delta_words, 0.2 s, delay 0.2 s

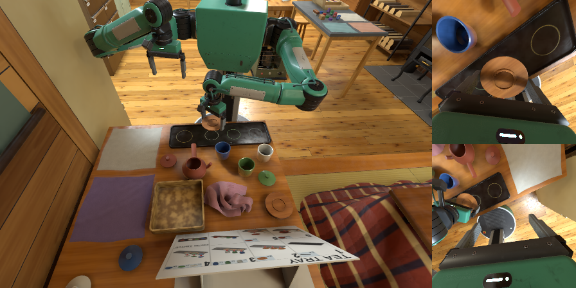R -177 412 715, 0 100 0, -98 0 18, 110. L -1 625 665, 0 100 1, -77 0 64, 102. Base. Camera 725, 2 76 65, 100 -2 0

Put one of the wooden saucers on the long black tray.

R right 0 tipaway 0 L left 4 down 45 away 7 tipaway 0 close 3 B500500500
